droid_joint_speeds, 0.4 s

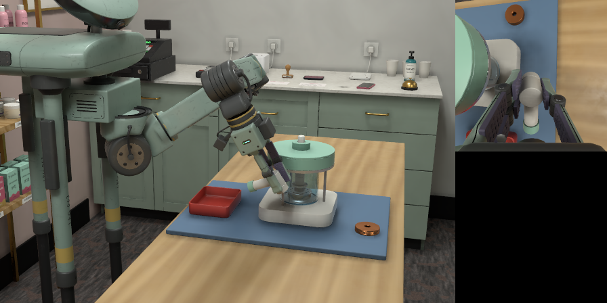R joints -31 119 70 113 83 104 97, 653 -180 138, 44 18 -88, 2 -98 -19, 27. Torso joints 602. Base. Camera 879 -1408 564, -25 93 -28, 96 26 0

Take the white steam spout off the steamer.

[0.07, -0.16, 0.37, 0.31, 0.31, -0.24, -0.30, 0.86, 0.000, 0.000, 0.000, 0.000]
